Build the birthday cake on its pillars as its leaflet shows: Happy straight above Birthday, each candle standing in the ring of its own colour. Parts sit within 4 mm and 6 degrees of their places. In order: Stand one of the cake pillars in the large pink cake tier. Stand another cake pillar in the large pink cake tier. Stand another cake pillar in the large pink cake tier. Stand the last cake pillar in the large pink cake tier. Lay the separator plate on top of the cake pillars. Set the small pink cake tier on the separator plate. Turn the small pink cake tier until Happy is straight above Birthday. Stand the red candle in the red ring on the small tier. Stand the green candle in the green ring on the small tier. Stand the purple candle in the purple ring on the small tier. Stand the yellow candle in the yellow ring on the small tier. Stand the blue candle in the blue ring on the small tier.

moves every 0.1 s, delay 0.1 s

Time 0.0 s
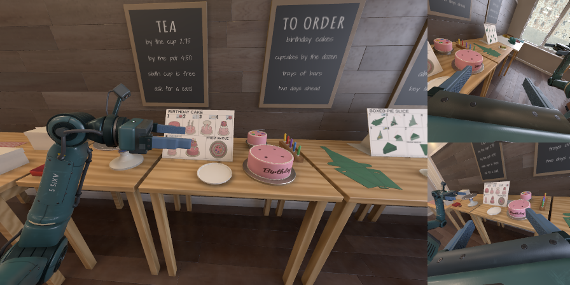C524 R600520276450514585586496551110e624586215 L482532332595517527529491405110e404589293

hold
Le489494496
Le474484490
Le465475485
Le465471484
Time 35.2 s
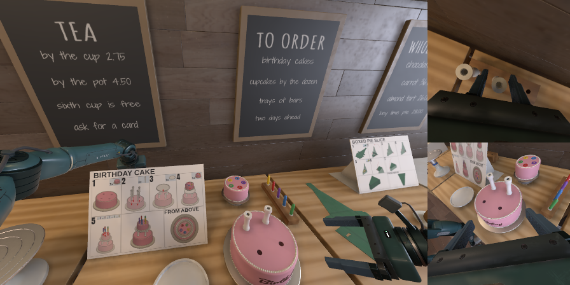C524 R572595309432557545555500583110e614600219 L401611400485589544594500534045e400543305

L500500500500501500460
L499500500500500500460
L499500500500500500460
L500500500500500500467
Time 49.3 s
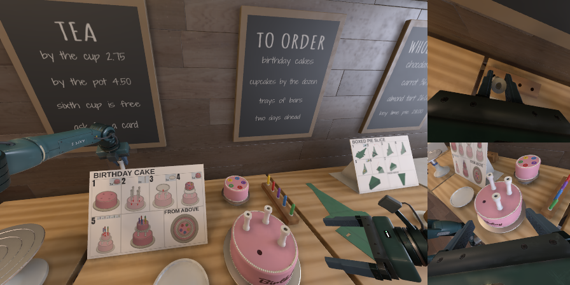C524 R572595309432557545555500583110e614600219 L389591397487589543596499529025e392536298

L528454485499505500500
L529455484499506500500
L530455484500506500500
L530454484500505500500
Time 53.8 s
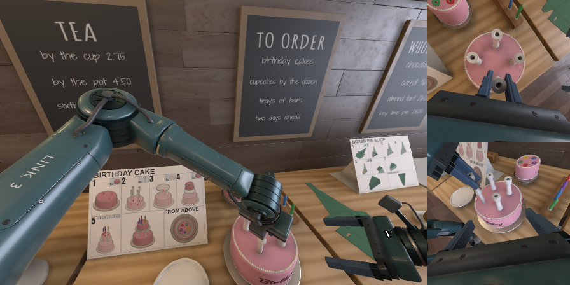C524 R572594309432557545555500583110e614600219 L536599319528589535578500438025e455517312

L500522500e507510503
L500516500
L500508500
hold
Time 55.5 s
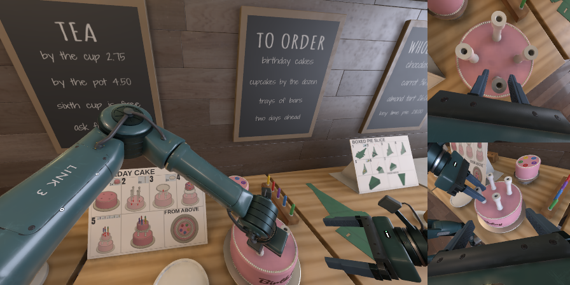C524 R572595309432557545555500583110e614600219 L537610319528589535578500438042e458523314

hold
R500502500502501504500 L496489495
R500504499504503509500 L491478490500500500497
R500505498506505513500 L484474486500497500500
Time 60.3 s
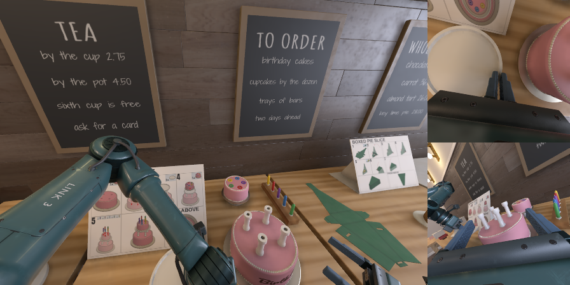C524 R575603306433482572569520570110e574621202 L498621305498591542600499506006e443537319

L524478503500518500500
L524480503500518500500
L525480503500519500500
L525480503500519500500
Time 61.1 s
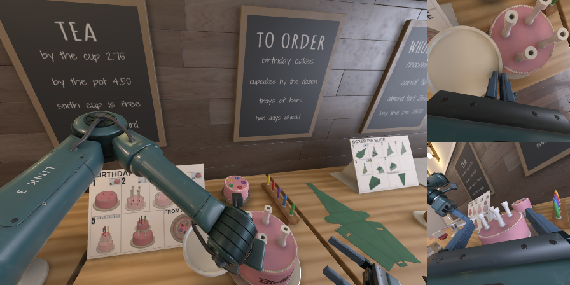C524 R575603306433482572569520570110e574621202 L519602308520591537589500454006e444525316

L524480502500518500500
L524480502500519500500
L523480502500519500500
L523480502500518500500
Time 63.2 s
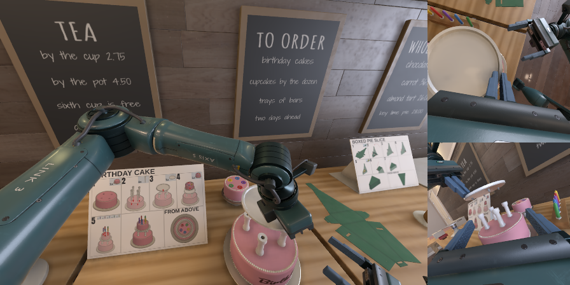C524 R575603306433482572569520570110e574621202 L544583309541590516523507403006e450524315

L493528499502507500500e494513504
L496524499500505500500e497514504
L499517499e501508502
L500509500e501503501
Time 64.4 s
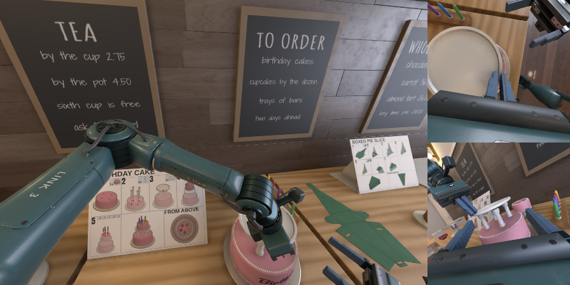C524 R575603306433482572569520570110e574621202 L542599308542589514513509401006e448532317

hold
L500500499
hold
L500500500500500500516
hold
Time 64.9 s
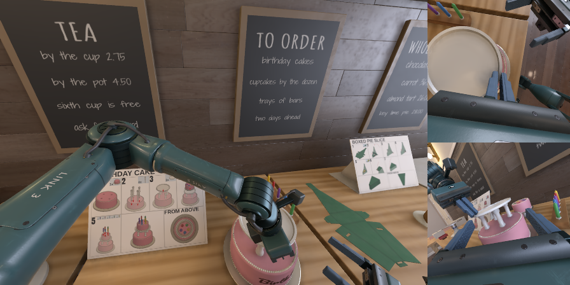C524 R575603306433482572569520570110e574621202 L542599308542590514513509401006e448532318

hold
hold
hold
hold
R500489500 L494489498
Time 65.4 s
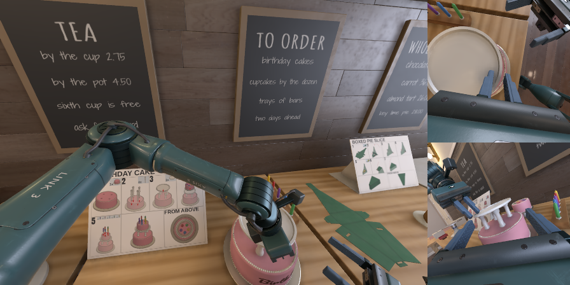C524 R575603306433482572569520570110e574621202 L542599308542589514513509401022e448532318

R500479500e503500501 L489478497
R500475500 L487473496
R500479500 L489476496
R500487500 L494485498
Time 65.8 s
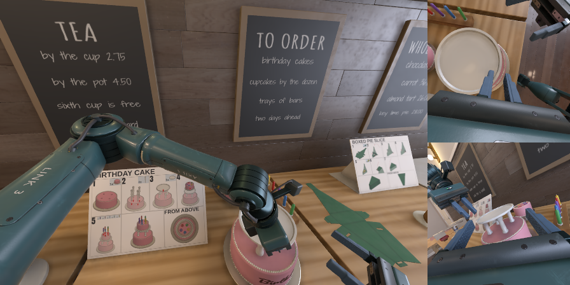C524 R575594306433482572569520570110e576621203 L537589307543589514513509401022e442526316

hold
L500500500
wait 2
B501497505
B503492513
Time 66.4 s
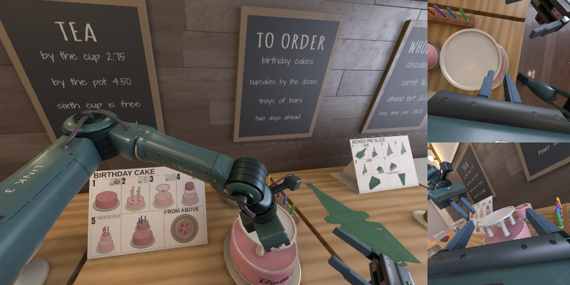C524 R575593306433482572569520570110e576621203 L537588307542589514513509401022e442526316

B505486524
B508480533
L500500500 B511475541
B513471548
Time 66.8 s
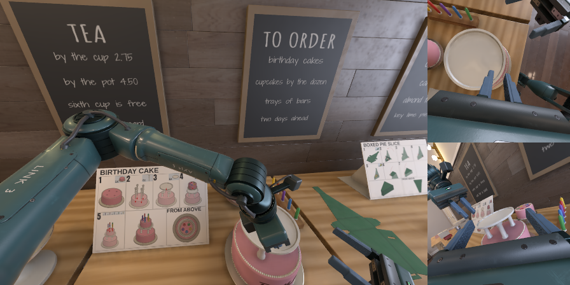C524 R575593306433482572569520570110e579621205 L537588307543589514513509401022e442526316

B514469553
B515466557
B516465560
B516464561
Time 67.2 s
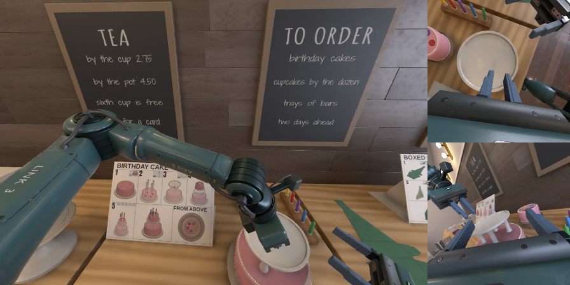C524 R575593306433482572569520570110e579621205 L537588307543589514513509401022e442526315

B516465560
B515466557
B514469553
B512472548
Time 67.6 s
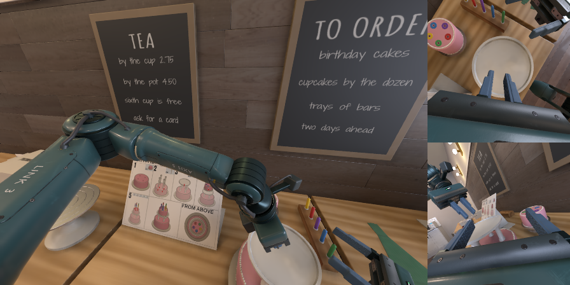C524 R575593306433482572569520570110e576621203 L537588307543589514513509401022e442526316

B510476541
B508480533
B506486524
B504492514
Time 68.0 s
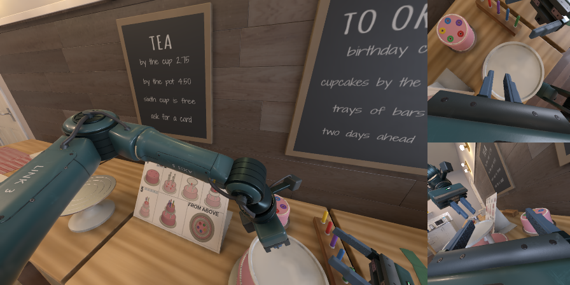C524 R575593306433482572569520570110e577621203 L537588307542589514513509401022e441526316

hold
hold
hold
hold
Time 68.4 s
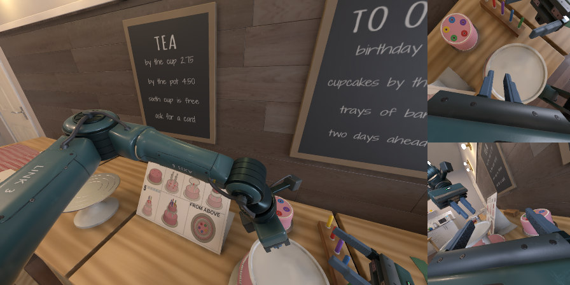C524 R575593306433482572569520570110e576621203 L537588307542589514513509401022e442526316

hold
R501503506499497496500 L504503512499497500512
R501505512498495492500 L508507525498493500534
R502508519497492488500 L512511537497490500500
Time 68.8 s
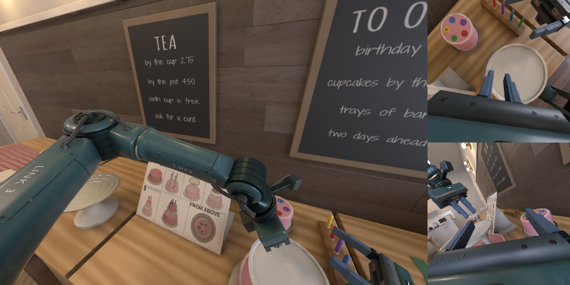C524 R575593307431484571568519571110e578620204 L537588308542589514515509401024e442526317

R502510522496490486500 L514512544497489501540
R503510523496490485500 L515513548497488501535
R504510523496490485500 L515513549497487500540
R505510523496490484500 L515513549498487500538
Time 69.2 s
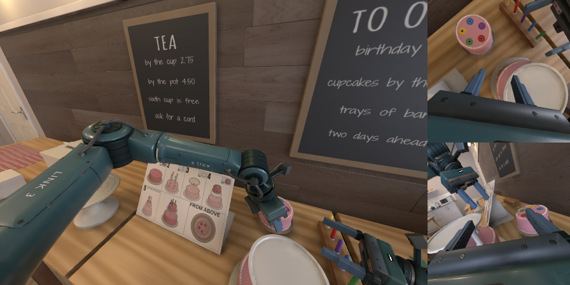C524 R576598317420504560560509580110e595615219 L543594329538591517532504405065e449534318

R505510523496490484500 L515515547498487500540
R505510523496490485500 L513523539498489500532
R505510523496490485500 L509531529498492500500
R505510523496490484500 L505532516
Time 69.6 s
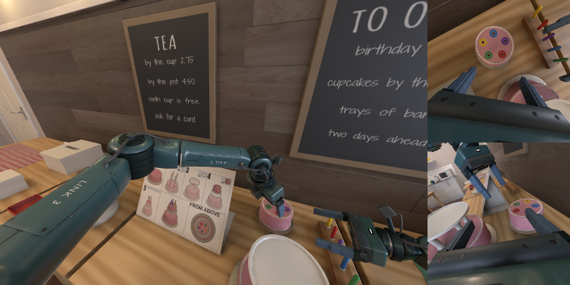C524 R577601326415522548550502587110e603609230 L548601345535592519547501412096e457540318

R505510522496490484500 L502527505
R506510522496490485500 L500516500
R507510523496490485500
R507510523496490485500
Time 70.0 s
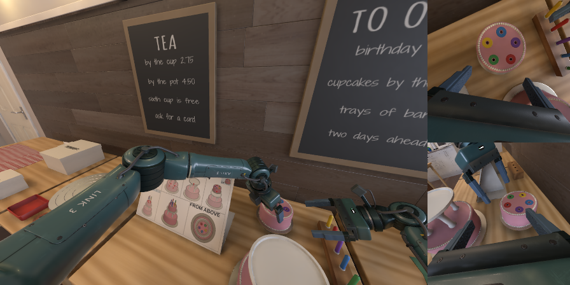C524 R579606335417544533536498593110e608600247 L550612349535592520550500413110e460546318

R507509522496490484500
R507509522496490484500
R507509523496490485500
R507509523496490485500
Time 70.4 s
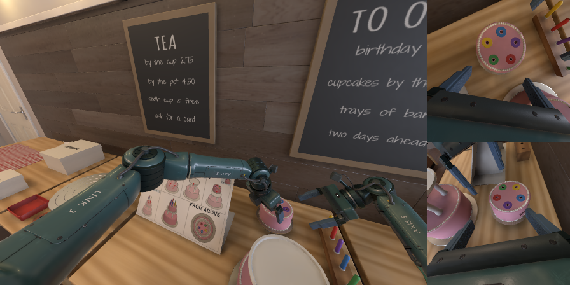C524 R582610347426566516518497598110e605585268 L550612349535592520550500413110e460546318

R508508522497491485500
R507506518498492487500
R506505513498494490500
R503503507
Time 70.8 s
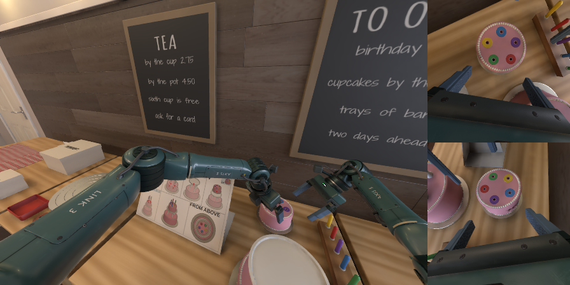C524 R585613354438578505506499600110e599575279 L550612349535592520550500413110e460546318

hold
hold
R501500500
hold
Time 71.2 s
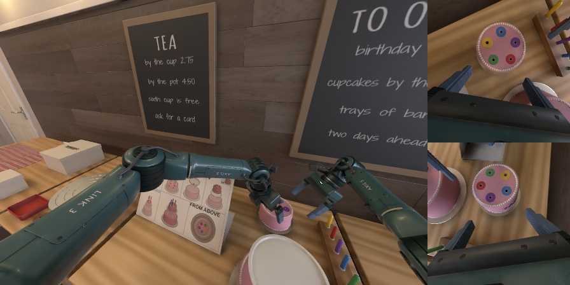C524 R585614356441581502503500600110e597571283 L550612349535592520549500413110e460546318

hold
R492508501 L503510502500499500500
R484516502 L505521505
R478523503 L508528507
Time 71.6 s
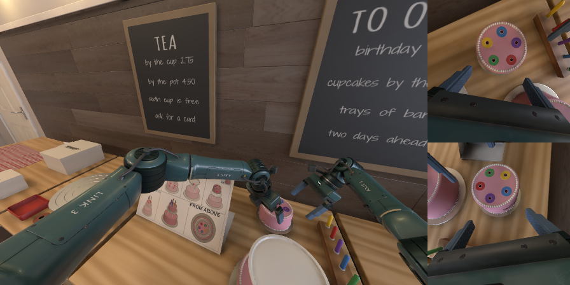C524 R582617357441581502504500600110e596573283 L551616350535592520550500414110e462549317

R477524503 L509529508500500499500
R481521502 L508524506
R487517501 L506518504
R494509500 L504509502
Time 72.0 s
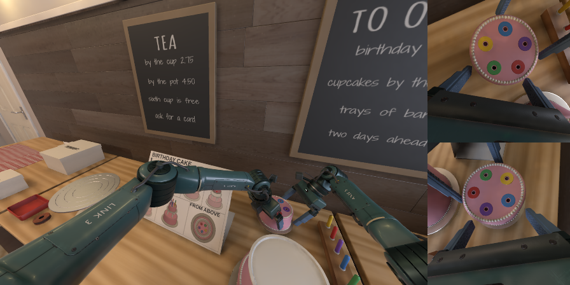C524 R575625357441581502504500600110e593577282 L554625353535592520550499414110e466555316

R498503500
hold
R500500500501500500497 L500499500500500500497
hold
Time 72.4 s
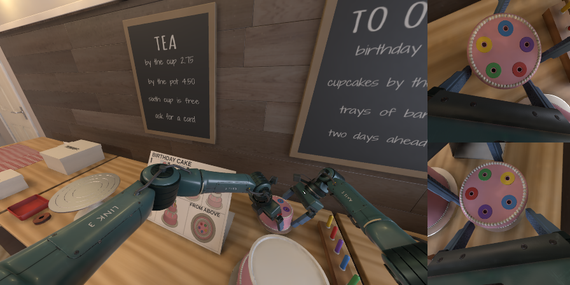C524 R574627358441581502504500600110e592578282 L554627353535591520550499414110e468557315

R499500500 L501500500500500500497
R499499500500500500497 L501500500500500500497
hold
R500500500500500500497 L500500500500500500497
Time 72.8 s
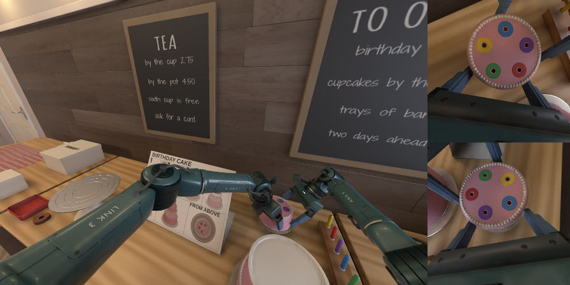C524 R574626358441581503504499600104e592579282 L554627353535592520550499414104e468557315

hold
R500500500500500500497 L500500500500500500497
L500500500500500500497
R500500500500500500497 L501500500500500500497
R500500500500500500497 L501500500500500500497
R500500500500500501497 L501500500500500500497
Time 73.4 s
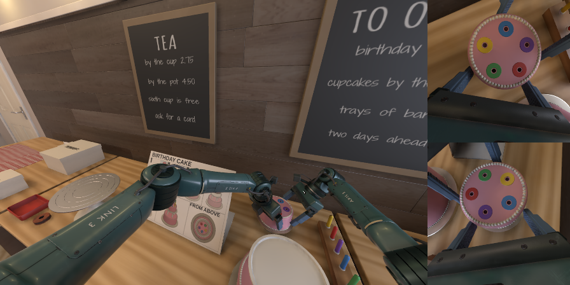C524 R574626358441581503504499600100e592579282 L554627353535592520550499414101e468557315

R499500500500500501497 L501500500500500500497
R498500500500500500497 L502500501500500499497
R497500500500500500497 L502500501500500499497
R497500500500500500497 L502500501500500499497
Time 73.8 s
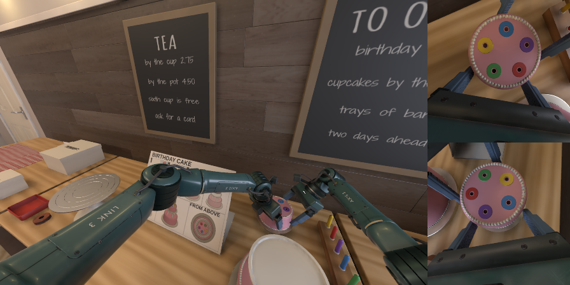C524 R574626358441581503504499600098e592579282 L554627353535592520550499414100e468557315

R497501500500500500497 L502500501500500500497
R497501500500500501497 L502500501500500500497
R497501500500500501497 L502500501501500499497
R497501500500499501497 L502500501501500499497
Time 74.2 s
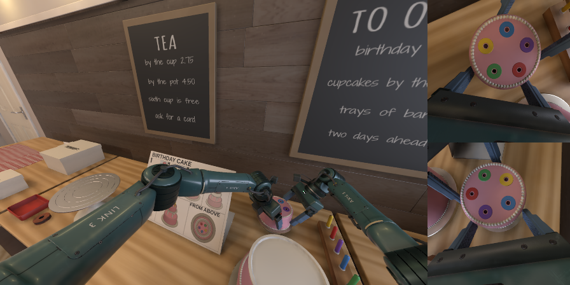C524 R574626358441581504504499600097e593579282 L554627353535592519550499413098e468557315

R497500500500499500497 L502500501500500499497
R497500500500500500497 L502500500500500500497
R497501500500500501497 L502500500500500499497
R497501500500500501497 L502500500500500499497
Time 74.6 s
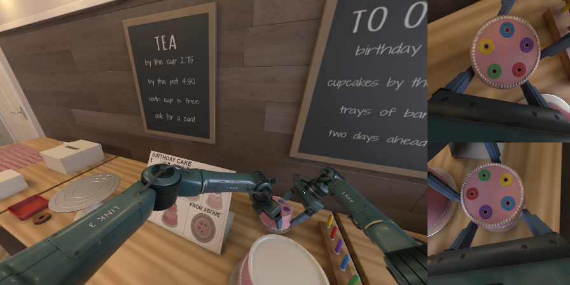C524 R574626358441581503504499600095e593579282 L554627353535592519550499413097e468557315

R497500500 L502499500
R497494500 L502494501
R497488500 L503488501
R497484500 L503482501
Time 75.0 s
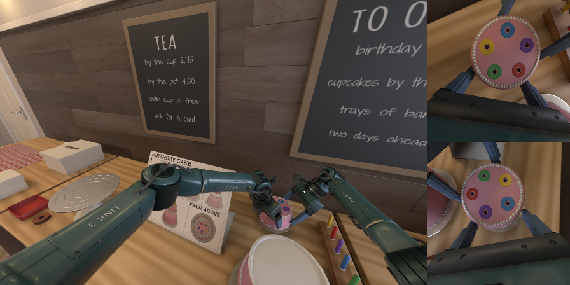C524 R574624357442581503505499600094e593579281 L554625353534592519550499413096e468556315

R496485500 L503483500501500499497e499487501
R496490500500499501500 L503489500
R497495500
R497498500500499501497
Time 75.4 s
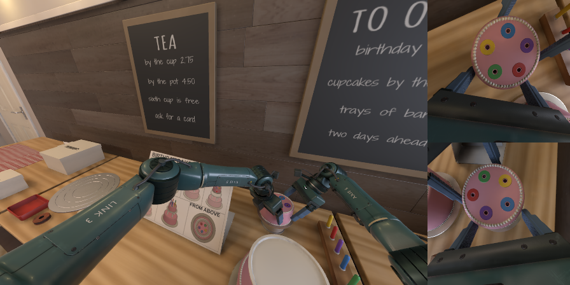C524 R574621357442581503505500600094e594578281 L554621353534592520550500414095e468553315

L503497500
hold
L503497500500500498497
hold
hold
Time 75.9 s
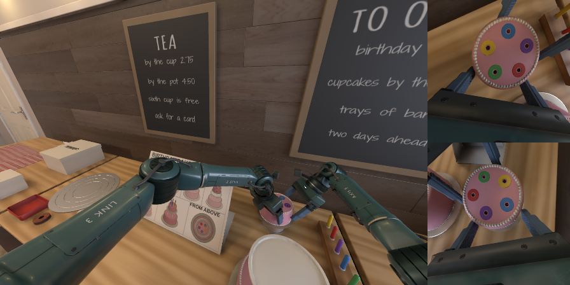C524 R574621357442581503505500600093e594577282 L554621353534592520551500414094e468553315

R497488500 L503487500
R496477500501499501497 L503475500
R496465500e502494501 L503463500
R496459500 L503458500
